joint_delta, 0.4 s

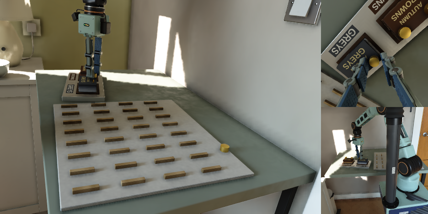R joints -27 28 8 91 -4 61 -98, 468 284 75, 0 0 -100, 72 69 0, 29. Torso joints 261. Base. Camera 195 -588 319, 50 78 -37, 86 -50 11

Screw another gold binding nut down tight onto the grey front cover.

R590511624502429505001500
